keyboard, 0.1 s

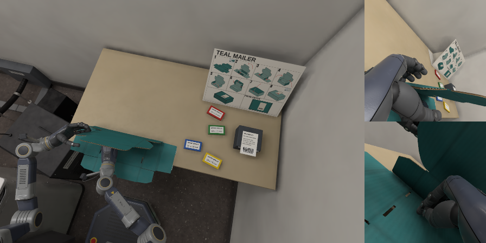R -363 1020 217, -4 83 55, -5 -55 83, 0, tips 13 53 120, 21 47 124, 3 53 124, -12 47 122, -28 49 109. L -443 863 219, 97 -7 -23, -24 -20 -95, 73, tips 15 -3 125, 21 -91 126, 4 -91 125, -13 -91 121, -27 -93 108. Base. Camera 1883, 0 95 32, 100 0 0

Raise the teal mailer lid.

R> thumb -1 -5 3 index 1 4 1 middle 0 1 1 L> a3 f7 s12 i3 x1
